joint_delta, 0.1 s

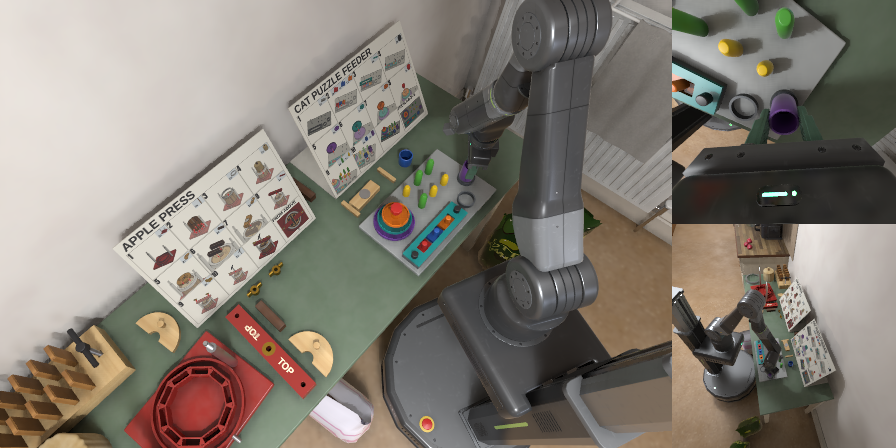R joints 9 45 105 0 29 -68, 449 -128 71, 0 0 -100, 85 -52 0, 39. Torso joints 434. Base. Camera -38 448 1068, 43 -15 -89, -39 -92 -3

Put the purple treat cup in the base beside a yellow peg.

R500508500500491500490
